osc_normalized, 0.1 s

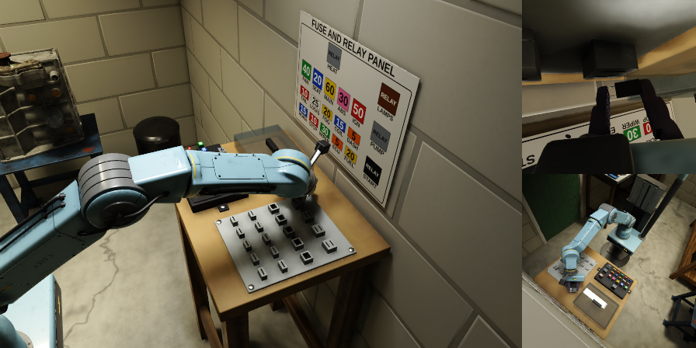R 822 52 884, 56 43 -71, -62 78 -1, 33. Base. Camera 426 -566 1509, 31 71 -63, 92 -40 0

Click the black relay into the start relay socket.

[-0.166, 0.009, 0.005, 0.001, 0.003, 0.179, 0.98, 0.000, 0.000, 0.000]
